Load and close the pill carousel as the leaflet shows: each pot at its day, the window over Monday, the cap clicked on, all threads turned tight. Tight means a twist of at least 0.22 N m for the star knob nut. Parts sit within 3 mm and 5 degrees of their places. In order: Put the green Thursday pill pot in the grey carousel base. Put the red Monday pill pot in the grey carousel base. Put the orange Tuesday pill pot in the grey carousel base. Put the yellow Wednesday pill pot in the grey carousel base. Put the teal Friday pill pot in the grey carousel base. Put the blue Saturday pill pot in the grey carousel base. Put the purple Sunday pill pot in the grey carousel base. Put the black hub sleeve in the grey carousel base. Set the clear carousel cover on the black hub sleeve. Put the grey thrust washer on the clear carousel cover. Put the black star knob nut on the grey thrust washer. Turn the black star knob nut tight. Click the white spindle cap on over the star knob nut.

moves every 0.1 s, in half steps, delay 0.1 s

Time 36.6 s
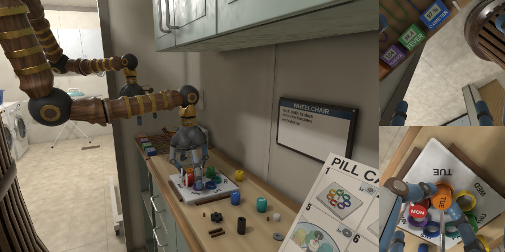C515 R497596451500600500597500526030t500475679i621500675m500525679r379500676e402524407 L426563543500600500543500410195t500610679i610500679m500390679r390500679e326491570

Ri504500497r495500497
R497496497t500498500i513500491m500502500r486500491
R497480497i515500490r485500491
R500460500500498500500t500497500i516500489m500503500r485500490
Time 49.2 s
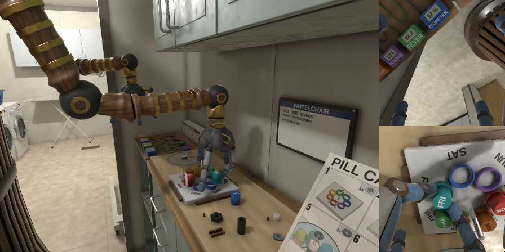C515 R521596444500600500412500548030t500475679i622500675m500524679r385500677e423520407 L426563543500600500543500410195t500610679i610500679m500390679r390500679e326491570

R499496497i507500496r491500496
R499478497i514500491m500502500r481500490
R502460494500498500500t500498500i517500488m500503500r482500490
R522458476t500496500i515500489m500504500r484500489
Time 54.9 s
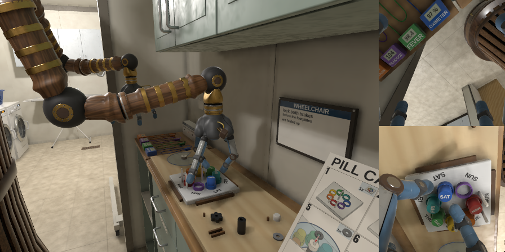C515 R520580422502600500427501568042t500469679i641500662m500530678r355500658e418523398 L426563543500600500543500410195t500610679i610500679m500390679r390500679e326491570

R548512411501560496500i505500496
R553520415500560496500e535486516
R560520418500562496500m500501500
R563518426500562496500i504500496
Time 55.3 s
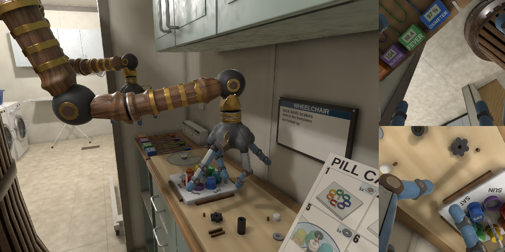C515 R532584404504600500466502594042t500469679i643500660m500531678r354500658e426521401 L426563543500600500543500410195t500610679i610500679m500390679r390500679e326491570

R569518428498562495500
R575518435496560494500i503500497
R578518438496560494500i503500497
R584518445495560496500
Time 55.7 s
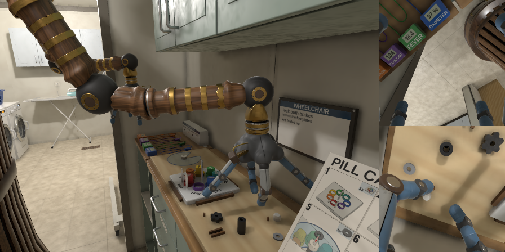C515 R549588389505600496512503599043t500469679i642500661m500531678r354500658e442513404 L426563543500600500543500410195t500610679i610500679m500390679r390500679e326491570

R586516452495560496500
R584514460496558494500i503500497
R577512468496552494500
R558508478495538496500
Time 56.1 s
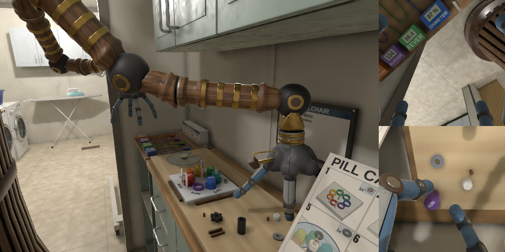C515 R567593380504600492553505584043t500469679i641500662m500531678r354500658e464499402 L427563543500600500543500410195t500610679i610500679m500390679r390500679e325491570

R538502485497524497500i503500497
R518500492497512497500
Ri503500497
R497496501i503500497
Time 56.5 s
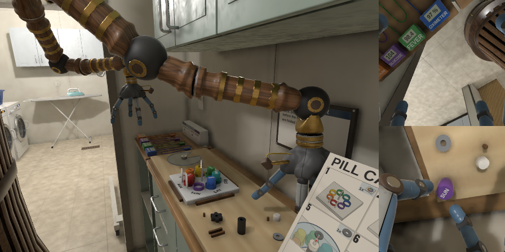C515 R573593378503599490563506577043t500469679i640500663m500531678r354500658e470494399 L427563543500600500543500410195t500610679i610500679m500390679r390500679e325491570

Ri503500497
R498502499i503500497
R498518499
R497530501t500502500i509500493m500498500
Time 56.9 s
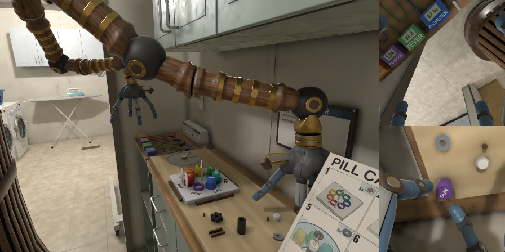C515 R573595378504599490563506578043t500469679i637500665m500531678r354500658e471493399 L426563543500600500543500410195t500610679i610500679m500390679r390500679e325491570

R497530501t500508500m500493500
R496520499t500511500m500489500
R496508499t500502499i504500496m500497499
Rt500505498i499500500m500492497r503500502
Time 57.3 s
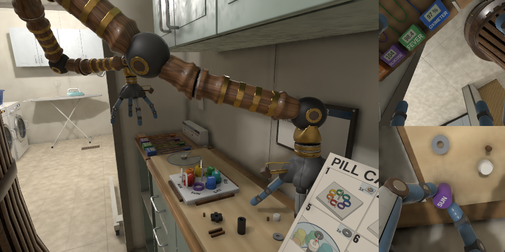C515 R573600379504599490563506578028t500477679i644500659m500524679r354500658e473492396 L427563543500600500543500410195t500610679i610500679m500390679r390500679e325491570

R496498499t500507496i495500504m500489494r507500506
Ri493500506m500489495r508500506
Ri494500505r508500506
Ri495500504r508500506
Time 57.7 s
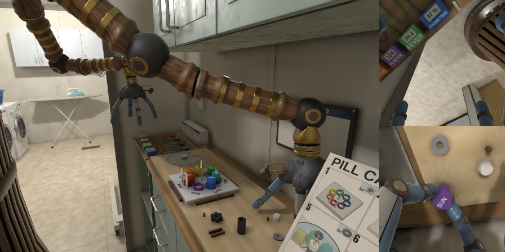C515 R573600379504599490563506578026t500477678i635500667m500523678r363500665e473492396 L426563543500600500543500410195t500610679i610500679m500390679r390500679e325491570

Ri495500503r508500505
Ri497500502r508500505
Ri498500501r508500505
Ri495500503r508500505
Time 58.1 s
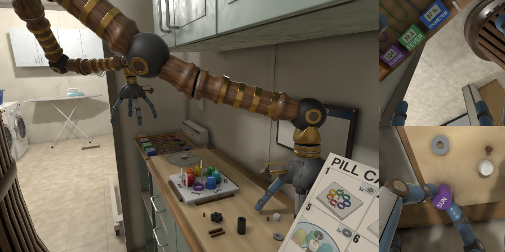C515 R573600379504599490563506578026t500477678i630500670m500523678r372500671e473492396 L427563543500600500543500410195t500610679i610500679m500390679r390500679e325491570

Ri496500502r509500505
Ri496500502r508500504
R488490502500498500500i496500502
R474478505500496500500i495500502r505500502e470524531
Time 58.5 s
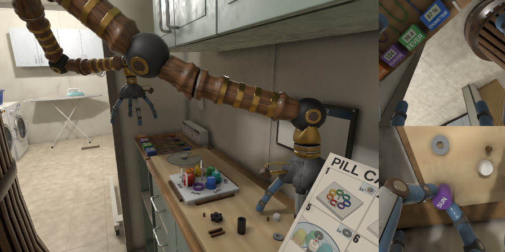C515 R572599379504599490562505578026t500477678i624500673m500523678r381500676e471493397 L427563543500600500543500410195t500610679i610500679m500390679r390500679e325491570

R454472512500492500500e445542543
R435472517500486500500i495500502e424554539
R423474521500482500500i495500502e413556530
R412476528500480500500
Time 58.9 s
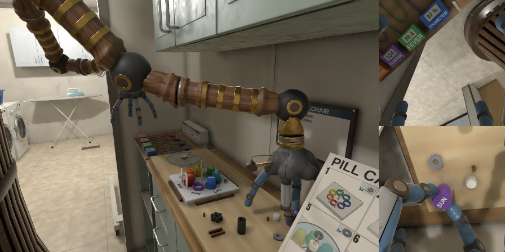C515 R560593383506599490554505584026t500477678i618500676m500523677r384500677e454506406 L426563543500600500543500410195t500610679i610500679m500390679r390500679e325491570

R404478535501478503500
R403480544501476503500
R406480549501476503500
R410480553501476503500
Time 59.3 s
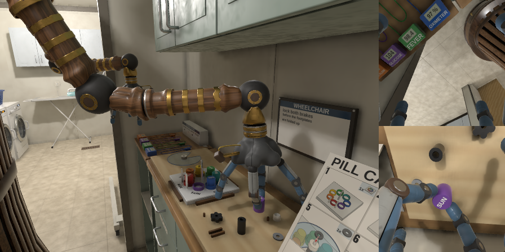C515 R539588392508599491539505592026t500477678i616500677m500523677r385500677e429519405 L426563543500600500543500410195t500610679i610500679m500390679r390500679e326491570

R415478559501476503500
R417478564501476503500
R422478568501476503500
R428480575502476505500
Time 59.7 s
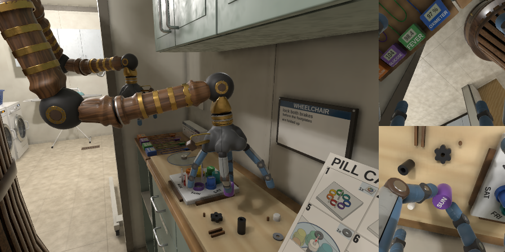C515 R522583406510599492522506597026t500477678i616500677m500523677r385500677e412525395 L426563543500600500543500410195t500610679i610500679m500390679r390500679e326491570

R431480578502476505500
R435484582501476503500
R442496582501478503500
R452524572501482503500
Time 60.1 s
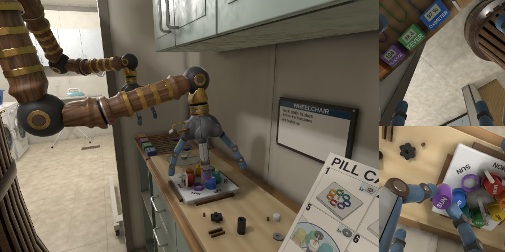C515 R508580424510599494504506600026t500477678i616500677m500523677r385500677e405527390 L426563543500600500543500410195t500610679i610500679m500390679r390500679e326491570

R468548554501488503500
R482550529
R492536510504498501500
R496518500
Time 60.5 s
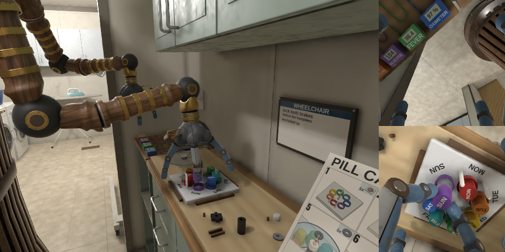C515 R504589432509599495498506600026t500477678i616500677m500523677r385500677e404527389 L426563543500600500543500410195t500610679i610500679m500390679r390500679e326491570

hold
R499498497
hold
hold
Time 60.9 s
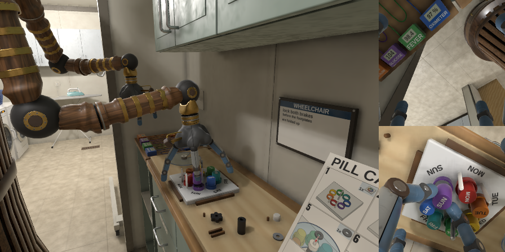C515 R503590432509599495498505600026t500477678i616500677m500523677r385500677e404527388 L426563543500600500543500410195t500610679i610500679m500390679r390500679e326491570

hold
R501500496
R501500496
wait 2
R501510496
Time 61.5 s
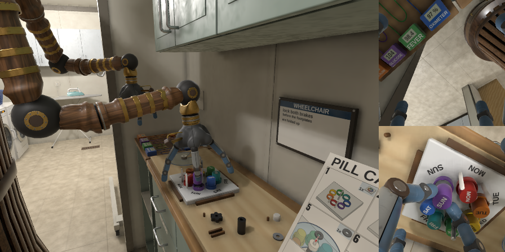C515 R504590432509599495498505600026t500477678i616500677m500523677r385500677e404527389 L426563543500600500543500410195t500610679i610500679m500390679r390500679e326491570

R504520495
R503520497
R499516497t500505498m501493497
R499512497t500502499m500498499
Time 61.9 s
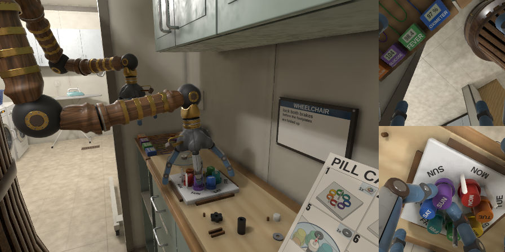C515 R505594432509599495498505600026t500477678i616500677m500523677r385500677e404527389 L426563543500600500543500410195t500610679i610500679m500390679r390500679e326491570

R500510496t500499500m500501500
Rt500499500m500501500
Rt500498500m500502500
Rt500498500
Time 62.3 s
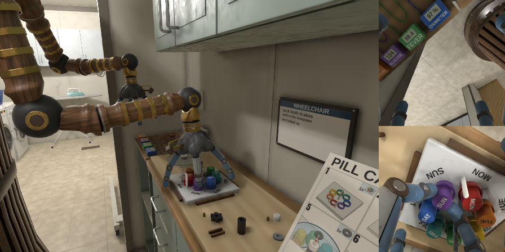C515 R505596432509599495498505600031t500475678i616500677m500525678r385500677e404527389 L426563543500600500543500410195t500610679i610500679m500390679r390500679e326491570

hold
R499496497t500498500i507500497r493500497
R497480497i518500490m500501500r482500490
R498460495500498500500i520500488m500501501r480500488
R500438483500490500500t500500501i518500488r481500488
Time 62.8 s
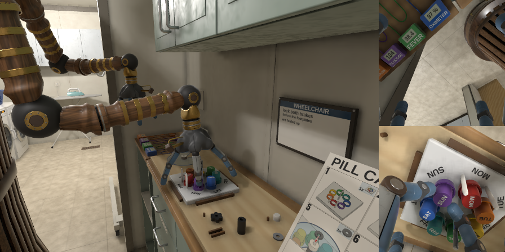C515 R504592432510599496498505600033t500473678i631500669m500526678r370500669e404527389 L426563543500600500543500410195t500610679i610500679m500390679r390500679e326491570

R505426465501482503500t500500501i513500491r487500491
R512442438500472504500i509500493r491500493
R519468413500462504500i505500496r495500496
R527492399502460507500i502500498r496500496
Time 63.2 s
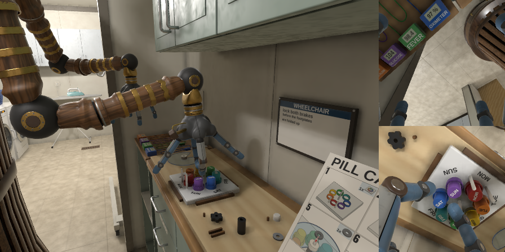C515 R507579420508600498477504597034t500473679i643500661m500527679r357500661e404527386 L426563543500600500543500410195t500610679i610500679m500390679r390500679e326491570

R536506398502460507500i504500496
R543512403500460504500e530494527
R547514407499460504500r499500499
R553514414499460504500i505500496
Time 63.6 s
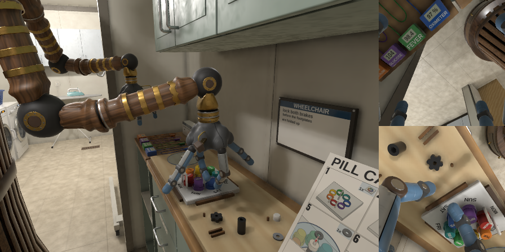C515 R516582399503600501447501585034t500473679i643500660m500527679r354500657e410526391 L426563543500600500543500410195t500610679i610500679m500390679r390500679e326491570

R560514414497460503500
R557524426497462503500i503500497
R551532441497468501500
R534534462496482499500
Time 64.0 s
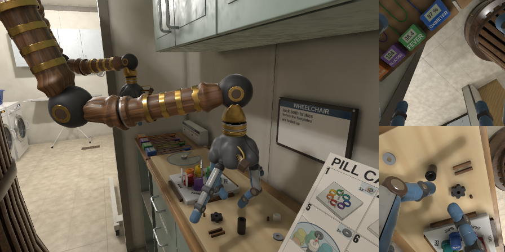C515 R528587383499600502425498567034t500473679i646500657m500527679r354500657e425521397 L427563543500600500543500410195t500610679i610500679m500390679r390500679e326491570

R516530481
R503518493
hold
hold
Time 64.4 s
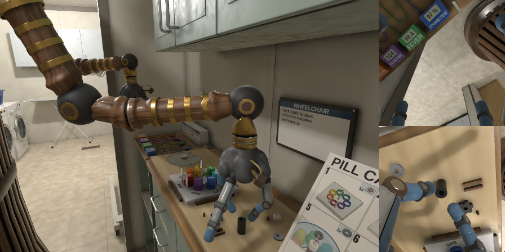C515 R531592380500600500424500565034t500473679i646500657m500527679r354500657e427521396 L426563543500600500543500410195t500610679i610500679m500390679r390500679e326491570

R498498499500500500500
hold
R501502498
R500518500
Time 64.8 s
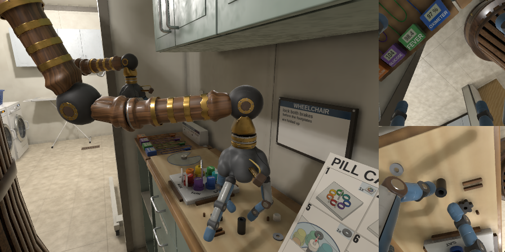C515 R531592381500600500424500565034t500473679i646500657m500527679r354500657e427521396 L427563543500600500543500410195t500610679i610500679m500390679r390500679e326491570

R500530500t500503500m500497500
R498530499t500509500m500492500
R498520499t500505499i499500501m500496499
R499510497t500505498i497500503m500493497r503500503
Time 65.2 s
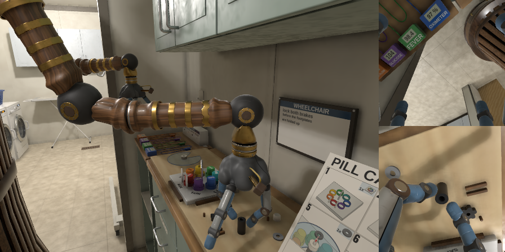C515 R531598381500600500424500565023t500480679i646500657m500522679r354500657e428521396 L426563543500600500543500410195t500610679i610500679m500390679r390500679e326491570

R499502497t500502500i500500501m500498500r500500501
Rt500503501m500497501
Rt500499500m500501500
Rt500502498i499500501m500496497r501500501
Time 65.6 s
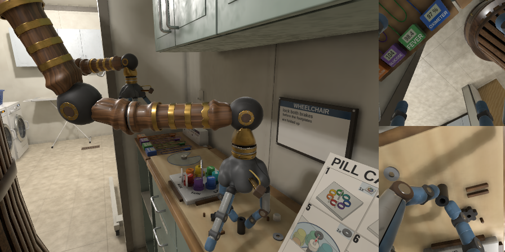C515 R531598381500600500424500565019t500481679i645500658m500520679r355500659e428521396 L426563543500600500543500410195t500610679i610500679m500390679r390500679e326491570

Rt500505496i495500504m500492495r505500504
Rt500506496i491500508m500491495r509500507
R497500497t500506497r508500507
Ri492500506m500492496r508500506
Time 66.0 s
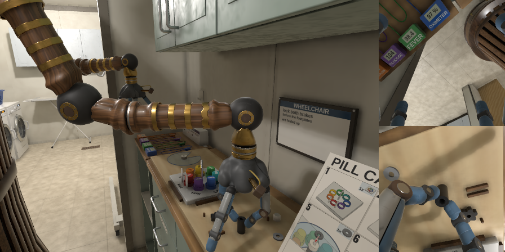C515 R531598381500600500424500565017t500482677i638500665m500518677r363500665e428521396 L426563543500600500543500410195t500610679i610500679m500390679r390500679e326491570

Ri492500506r508500506
Ri492500506r508500505
Ri493500504r507500505
R496490505500502500500i498500501r506500503
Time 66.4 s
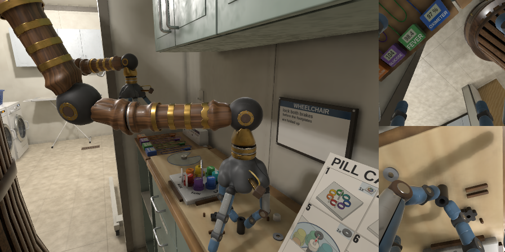C515 R531598381500600500424500565017t500482678i629500671m500518677r371500671e428521396 L426563543500600500543500410195t500610679i610500679m500390679r390500679e326491570

R492474514500508500500i499500500r504500503e499498514
R488460532500514500500i496500502r501500500
R479450554500520500500i494500503r502500501
R472448571499524502500i494500503r498500498
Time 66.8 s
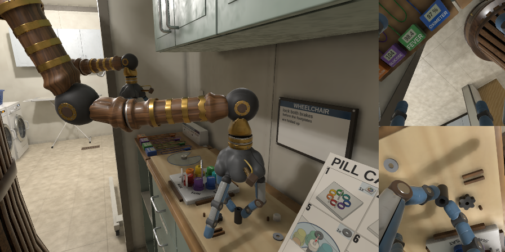C515 R528591388501600500431501572017t500482678i624500673m500518677r377500675e424522398 L427563543500600500543500410195t500610679i610500679m500390679r390500679e326491570

R468450582501526503500i495500503
R468454586502526501500i495500502
R467456588502526501500
R467460590501528503500
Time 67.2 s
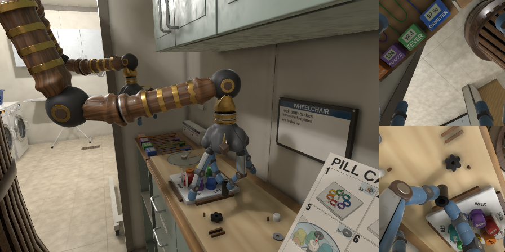C515 R521580407501600500447501585017t500482678i618500676m500518677r378500675e417523399 L426563543500600500543500410195t500610679i610500679m500390679r390500679e326491570

R467464590501528503500i498500501e490496531
R466468592501522503500e491496533
R465470594501514503500e492494531
R465476589501508503500e495494530
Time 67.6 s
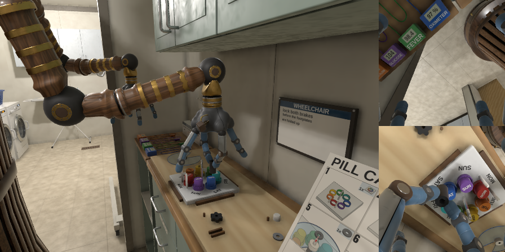C515 R514573427501600499462501593017t500482678i616500677m500518677r378500675e414523404 L426563543500600500543500410195t500610679i610500679m500390679r390500679e326491570

R466482586e495494530
R473488569
R482496547
R490502524
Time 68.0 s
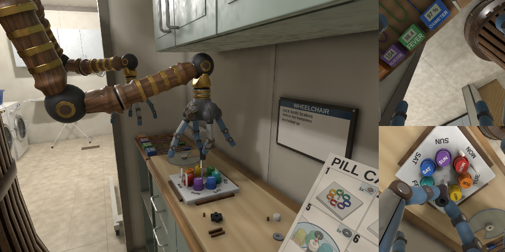C515 R508570443500600499464501593017t500482678i616500677m500518677r378500675e412522409 L426563543500600500543500410195t500610679i610500679m500390679r390500679e326491570

R494502509
hold
hold
hold
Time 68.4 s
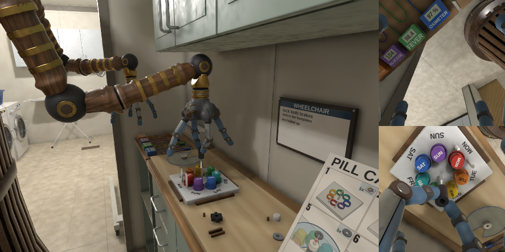C515 R508571445500600500463500593017t500482678i616500677m500518677r378500675e412522409 L426563543500600500543500410195t500610679i610500679m500390679r390500679e326491570

R501506498
R503514497
R501516496
R499514497
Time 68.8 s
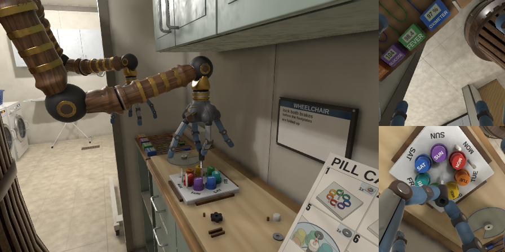C515 R508573445499600500463500593017t500482678i616500677m500518677r378500675e413522409 L426563543500600500543500410195t500610679i610500679m500390679r390500679e326491570

R499518497
R499526497
R497536497
R497544497
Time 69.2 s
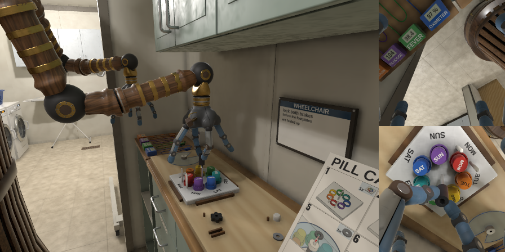C515 R508579445499600500463500593017t500482678i616500677m500518677r378500675e412523408 L426563543500600500543500410195t500610679i610500679m500390679r390500679e326491570

R499550497
R499552497
R499546497
R499536497
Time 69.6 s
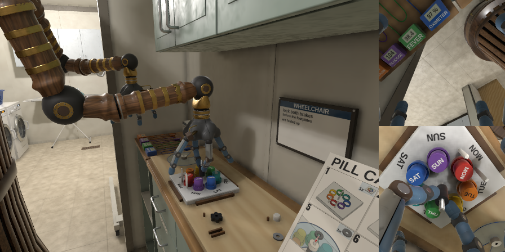C515 R508591445499600500463500593017t500482678i616500677m500518677r378500675e412523406 L426563543500600500543500410195t500610679i610500679m500390679r390500679e326491570

R499524497
R499516497
hold
R499502497
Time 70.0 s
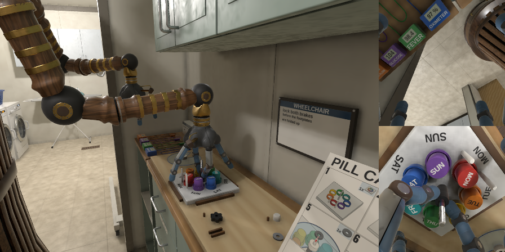C515 R508594445499600500463500593017t500482677i616500677m500518677r378500675e412523406 L426563543500600500543500410195t500610679i610500679m500390679r390500679e326491570

hold
hold
R499500497t500504498m500494498r494500497
Rt500501499m500498499r498500499
R499500497t500499500m500501500r501500500
